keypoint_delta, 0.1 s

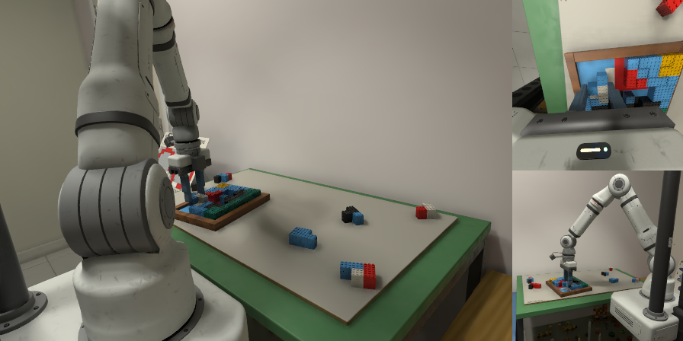R -195 298 848, 0 100 0, 61 0 79, 37. Base. Camera 363, -2 27 96, 100 8 0

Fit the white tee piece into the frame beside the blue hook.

R500505500506500508494500492 B500500500
